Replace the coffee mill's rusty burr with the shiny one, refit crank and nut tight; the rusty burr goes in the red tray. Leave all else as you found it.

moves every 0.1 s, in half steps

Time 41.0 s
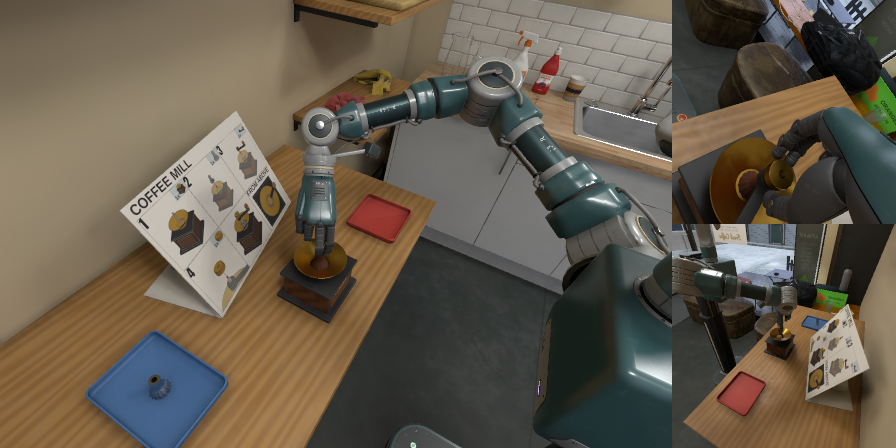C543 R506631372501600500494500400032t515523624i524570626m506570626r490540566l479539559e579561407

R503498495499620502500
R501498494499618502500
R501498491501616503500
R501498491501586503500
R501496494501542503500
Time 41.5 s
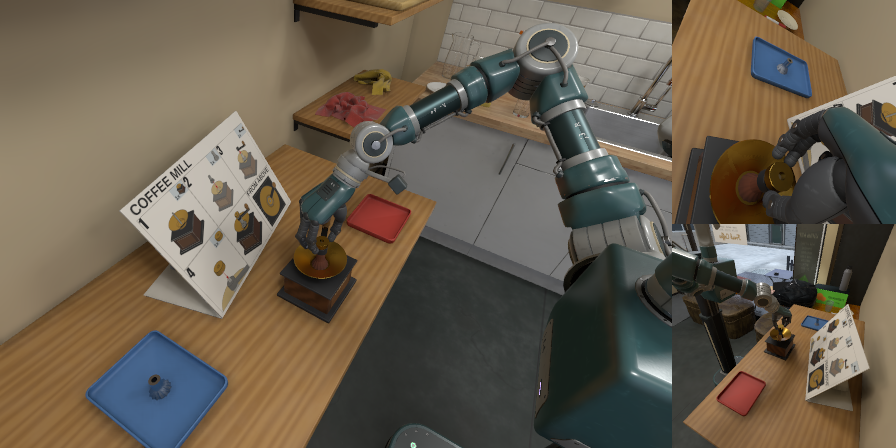C543 R506631372501600500418500443032t515523624i524570626m506570626r490540566l479539559e595546406

hold
hold
R504500498
Rt500503500i500495500m500495500
R503498495500498500500t500505500i500494500m500494500
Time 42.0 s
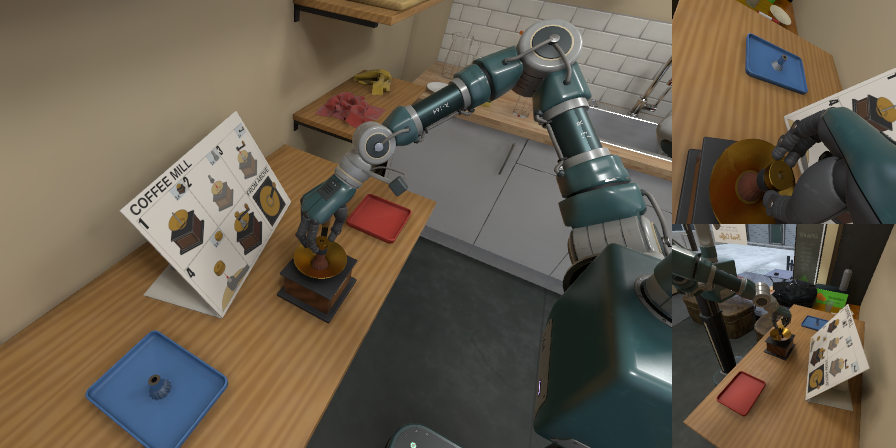C543 R506631372500600500417500444028t515524624i524568626m506568626r490540566l479539559e596545405

R502500497500494500500i500494500m500494500
R500502500500488500500t500504500i499494499m500499499
R500500500500476500500t500501500i499498500m500497499e504550530
R502500501500454500500t501506499i499496499m500495498r500500499l500500499e499586546
R501502503502430501500t501512497i499494498m500493498r500500497l500500497
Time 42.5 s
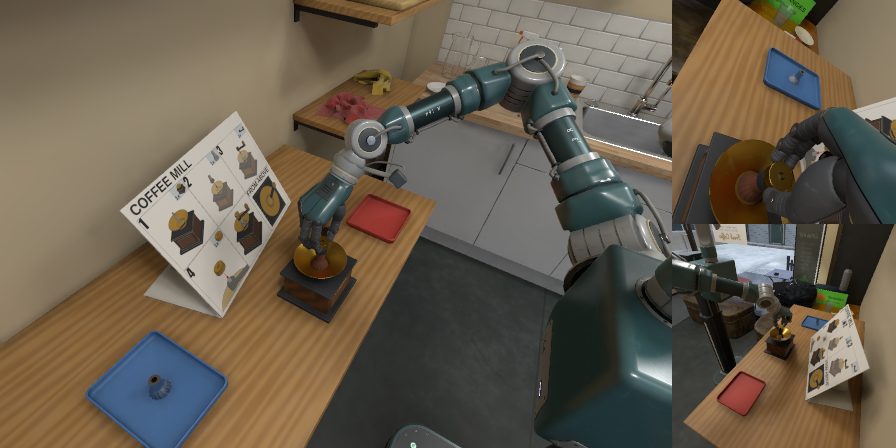C543 R506631372500600500433500426024t516527624i524565626m507566626r490540565l479539559e596554411

R501502503503406499500t500514496i499492497m500492497l501500497
R500502500503390499500i499490497r500500497
R498502499500380500500t498511497m499491497r500500497l501501498
R498500499500378500500l501501498
R499500497503378499500i498491498r500500497l500500498
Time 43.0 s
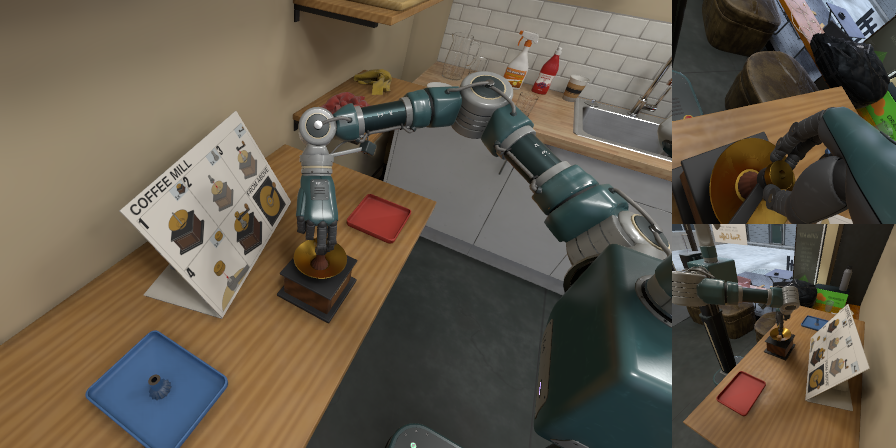C543 R506631372500600500523500403022t517528624i525565625m506566626r490540561l479540555e578568410

R499500497503380499500t497511497r500500497l500500498e402510441
R499500497503380499500
R499500497503380499500t498512497r500501498l500501498e425496438
R499500497503378499500
R499500495503378499500e454472444
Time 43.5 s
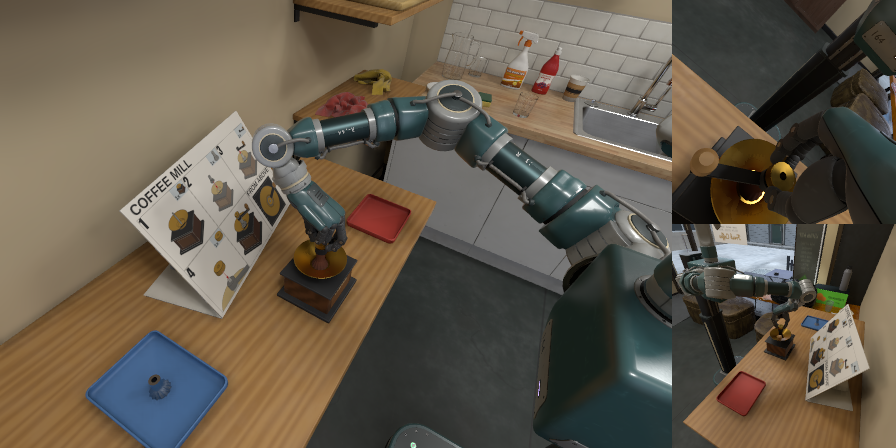C543 R506631373500600499596500470022t515528624i524563625m506565625r490541558l479540552e559569396

R500500496503378499500i499494498r499501498l500501499e470454448
R500498496503378502500e484442456
R500498496503378502500e498442467
R502498497502378501500m500494498r500502499
R502498497503378499500
